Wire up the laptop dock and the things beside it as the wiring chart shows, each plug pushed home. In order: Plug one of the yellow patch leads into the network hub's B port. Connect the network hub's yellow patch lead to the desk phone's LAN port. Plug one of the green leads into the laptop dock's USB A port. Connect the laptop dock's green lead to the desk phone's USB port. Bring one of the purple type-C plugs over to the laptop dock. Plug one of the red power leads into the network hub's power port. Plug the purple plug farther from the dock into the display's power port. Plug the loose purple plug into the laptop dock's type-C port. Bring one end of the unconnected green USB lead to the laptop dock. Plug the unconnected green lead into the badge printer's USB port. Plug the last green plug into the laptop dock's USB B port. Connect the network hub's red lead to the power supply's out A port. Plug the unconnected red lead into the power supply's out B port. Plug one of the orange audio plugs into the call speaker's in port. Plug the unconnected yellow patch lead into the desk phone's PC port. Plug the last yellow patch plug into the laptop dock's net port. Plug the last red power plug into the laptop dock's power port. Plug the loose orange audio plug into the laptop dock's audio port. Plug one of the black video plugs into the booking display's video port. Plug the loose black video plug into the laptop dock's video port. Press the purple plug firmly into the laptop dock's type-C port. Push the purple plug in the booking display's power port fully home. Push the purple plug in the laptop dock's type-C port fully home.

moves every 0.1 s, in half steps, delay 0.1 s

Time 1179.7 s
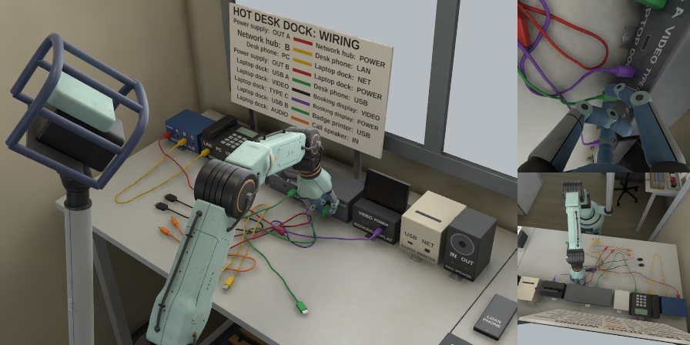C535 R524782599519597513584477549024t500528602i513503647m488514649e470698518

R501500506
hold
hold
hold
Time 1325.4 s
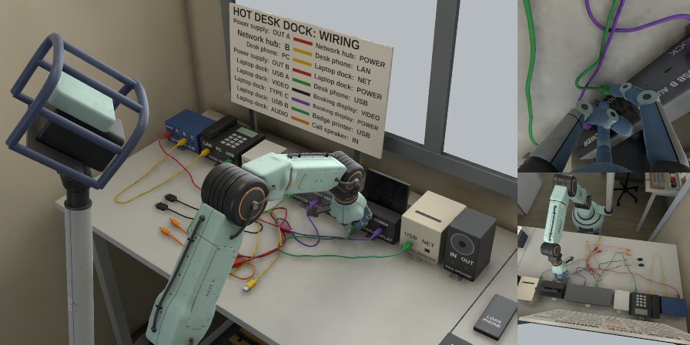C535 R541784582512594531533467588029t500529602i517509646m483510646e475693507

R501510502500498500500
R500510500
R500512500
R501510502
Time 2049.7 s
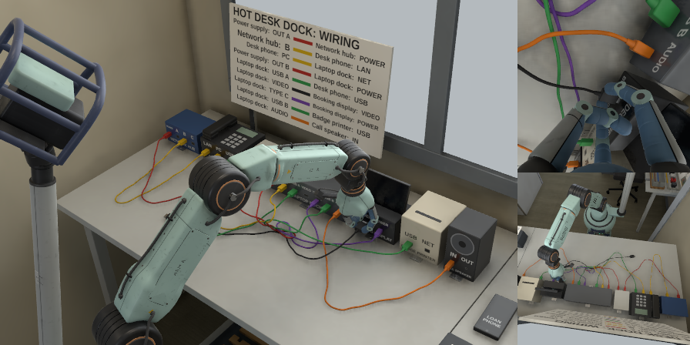C535 R546782580511598518571480567024t500528603i515501647m485505648e466702526

R503504501505492497500
R503504501508494493500
R503504501508498493500
R501504502509504495500i495507500m505503499
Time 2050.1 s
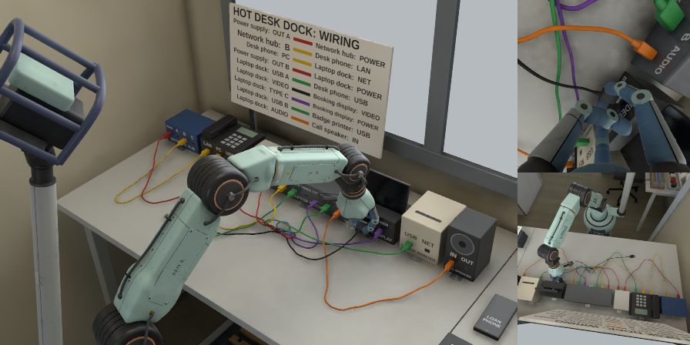C535 R546782580514597522567475570024t500528603i515501647m485505647e465700525

R499504503507508496500i492512499m508504498
R499504505505510497500i488516498m510506497
R499502505502510499500i485514496m514506495
R500498504498510501500i480510493m518504493
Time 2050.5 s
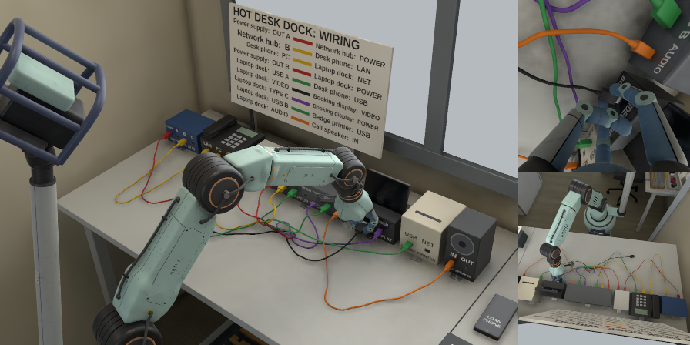C535 R546783581517595525570470565027t500528603i516510648m484508648e463698523

R503498505495510503500i476505491m521502491
R503498505494506506500
R504498502492502507500
R505498501494498506500
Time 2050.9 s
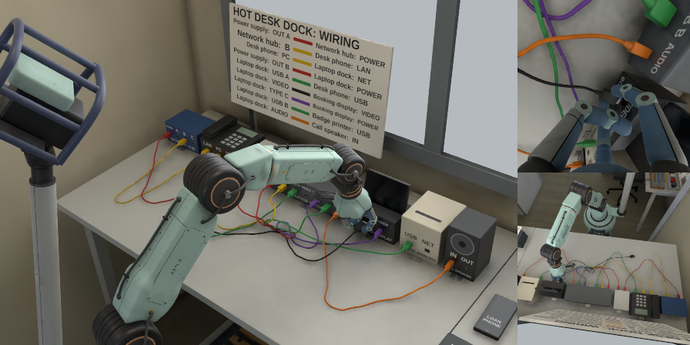C535 R545782581515597520574475562028t500528603i516512649m485509648e464699525

R507500500497492502500
R507500500500490500500
R505502501503494498500
R504504500504498495500
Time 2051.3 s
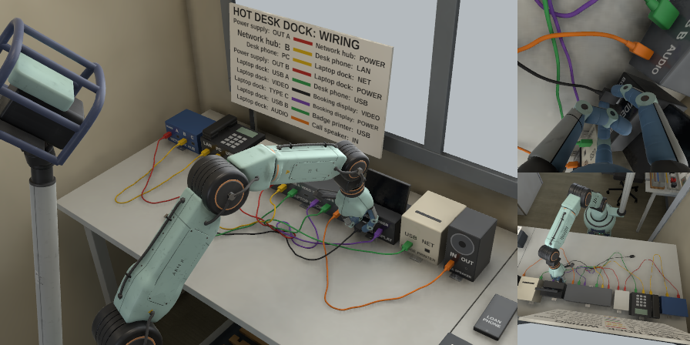C535 R545782581512597519571478567028t500528603i516512649m485509647e466701525

Rm504497499
R505500501502502499500m507495498
Rm511493496
Rm517494494
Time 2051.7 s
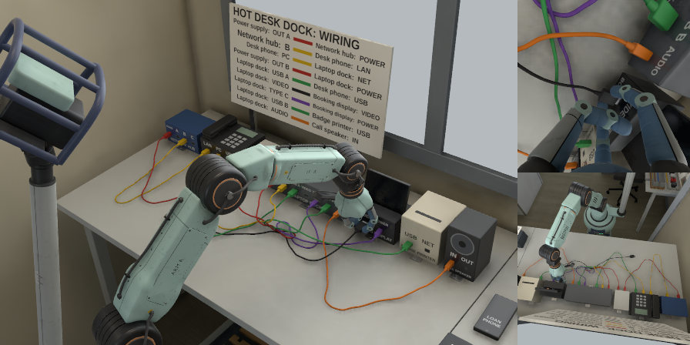C535 R545782581514597521571475566028t500528603i514512648m482507649e465700525

R505502497m522494491
Rm525495488
hold
hold
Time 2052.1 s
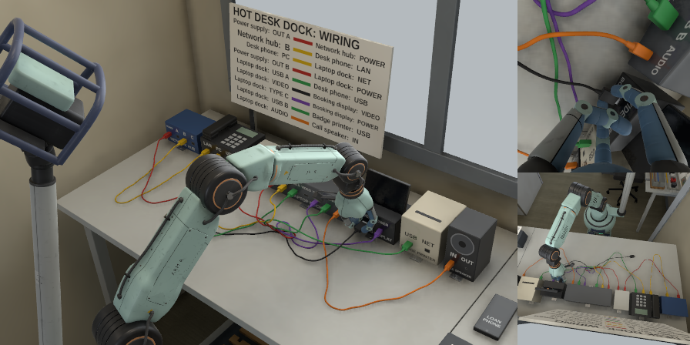C535 R546782581514597521570475567027t500528603i516512649m485506648e465700525

hold
hold
R506500499500500500500
R506500499500496500500
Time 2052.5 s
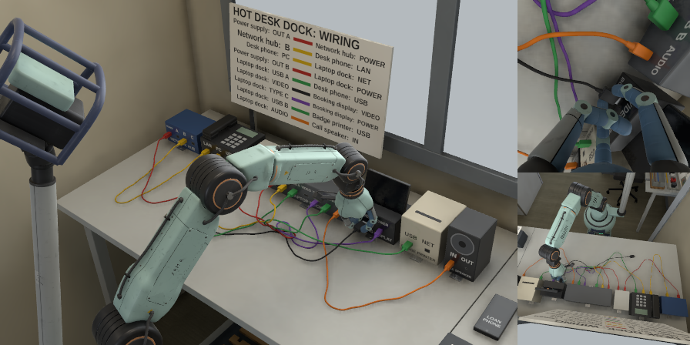C535 R546782581514597521570475567027t500528603i517513649m486505648e465700525

R505502497500496500500
R505502497499496498500
R507500496499496498500
R508500498500496500500
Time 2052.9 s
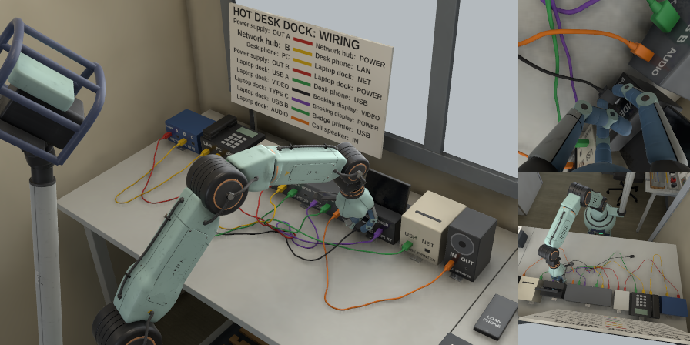C535 R546782581513597522567475570026t500528603i518514649m488505647e465700525

R506500499500498500500
R505500497500498500500
hold
hold
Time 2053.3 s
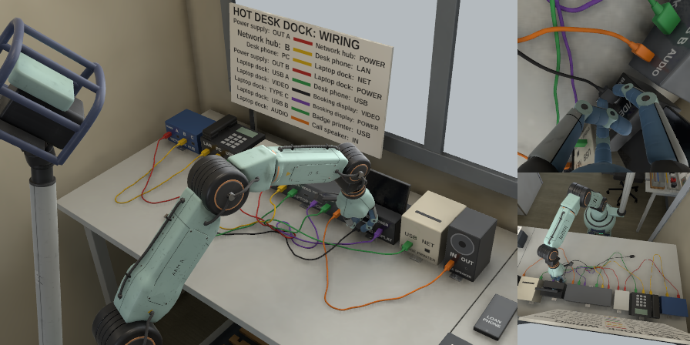C535 R546782581512597523565475572026t500528603i518514650m488504647e466701525

hold
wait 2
Ri506503500m490506500
Ri509505500m489506498
Ri510506500m489506498
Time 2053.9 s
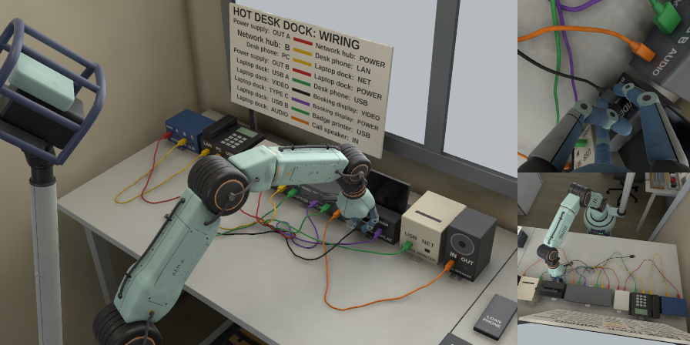C535 R546782581512597523565475572030t500528603i520515650m486506646e466701524

Rm494503500
Ri500499500m500500502
Ri495496499m503499502
Ri490494498
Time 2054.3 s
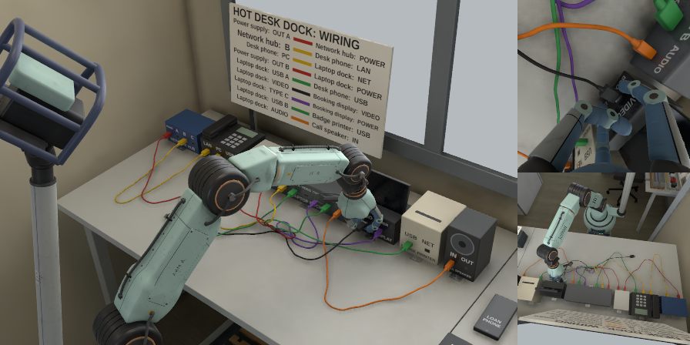C535 R547782580512597522566475571040t500528603i527518649m478510646e466701524

Ri495496498m503500500
Ri500499499
Ri503500498
Ri505501498
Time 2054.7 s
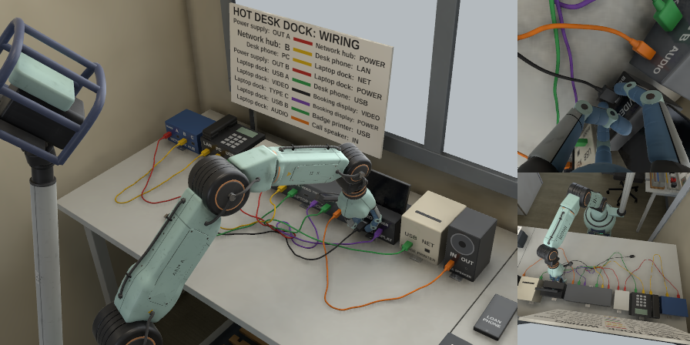C535 R547782581512597522566475571034t500528603i522514648m482510647e466701525

Ri503501499
Ri501501500
hold
Ri499500500m500501500
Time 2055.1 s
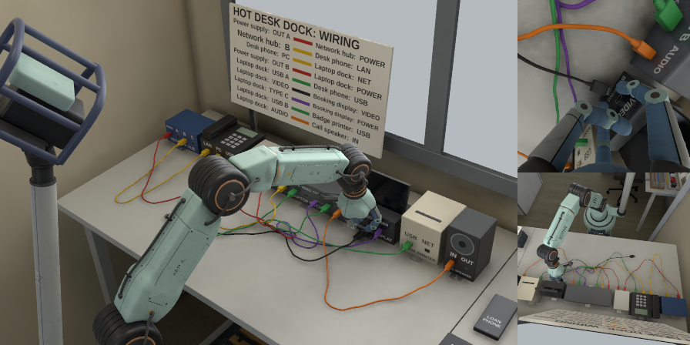C535 R547782580512597522566475571036t500528603i525515646m482510647e466701524

hold
hold
hold
hold
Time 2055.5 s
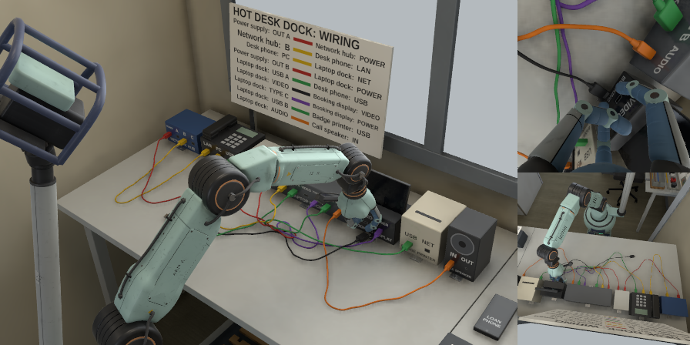C535 R547782580512597522566475571036t500528603i525515646m482511647e466701524

hold
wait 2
R498502497497500499500
R494502494
R489502493496502500500
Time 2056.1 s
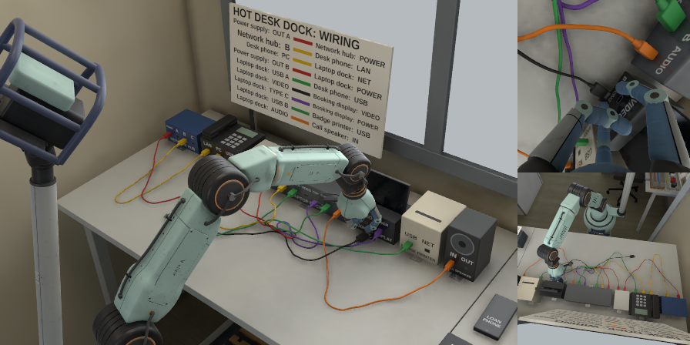C535 R546782580513597521565476572036t500528603i525515646m482511647e466701525

R487502489494504501500
R487502489492504502500
R488502488492502502500
R488504488494502501500
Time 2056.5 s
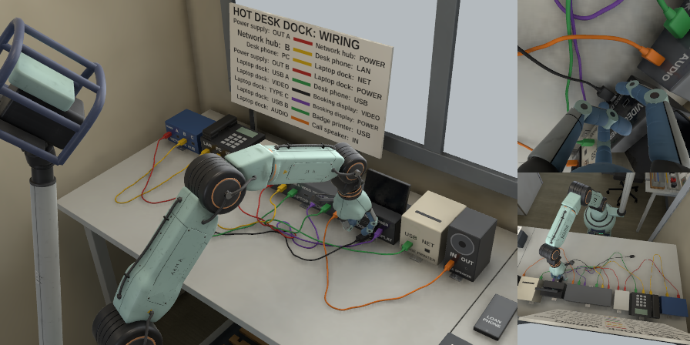C535 R543783578512598516567480571036t500528603i525515646m482511647e464699524

R488502491494504501500
R489502493494504501500
R492502493496502500500
hold
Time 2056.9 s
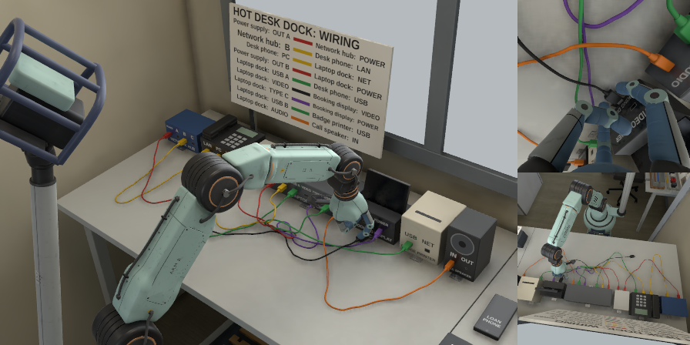C535 R541783575512599512569483570036t500528603i524515646m482511647e463698524

R499500498
hold
hold
Ri492495500m502499500
hold
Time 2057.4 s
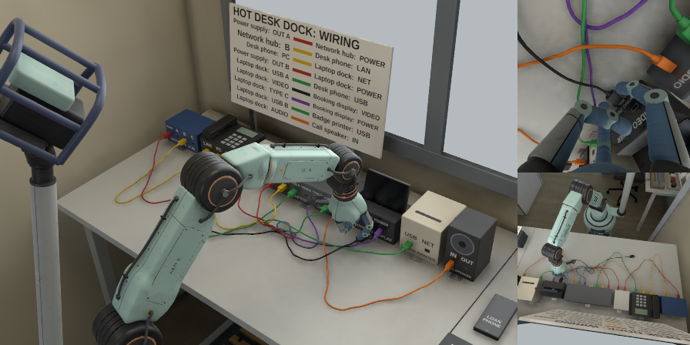C535 R541783575512599511569484570036t500528603i524515646m482511647e462698524

hold
hold
hold
hold
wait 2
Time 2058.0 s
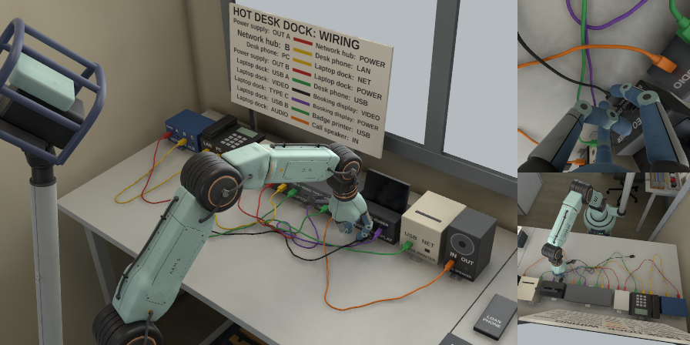C535 R541783575512599511569484570028t500528603i517510646m484510647e462698524

hold
hold
Ri495497500m505497500
hold
hold
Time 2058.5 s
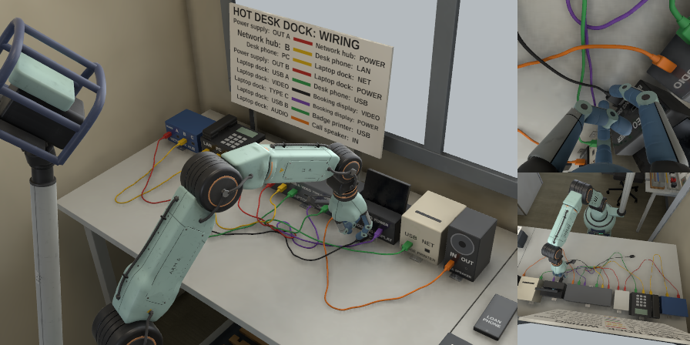C535 R541783575512599511569484570025t500528603i514509647m486508647e462698524

hold
hold
hold
hold
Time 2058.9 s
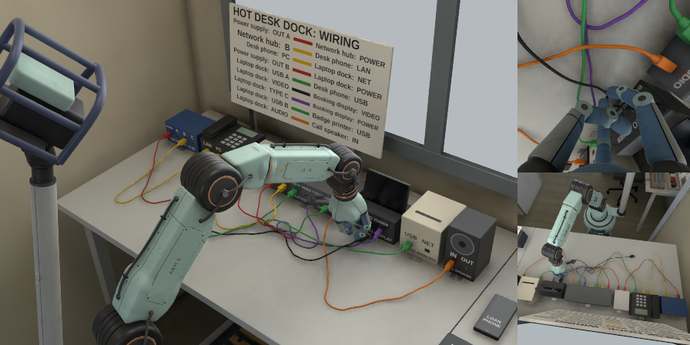C535 R541783575512599511569484570021t500528603i512507646m488507647e462698524

hold
hold
R502500499498506501500
R504502500498514504500
R506502499496520505500
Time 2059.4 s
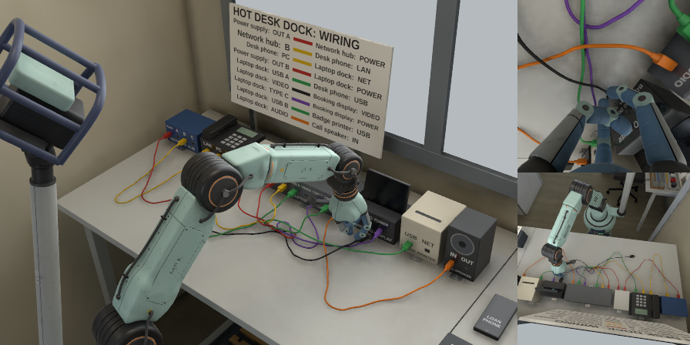C535 R541783575511599510572485568021t500528603i512507646m488507647e462698524

R506504499496522505500
R504508500496518505500
R504512500498512504500
R502514499
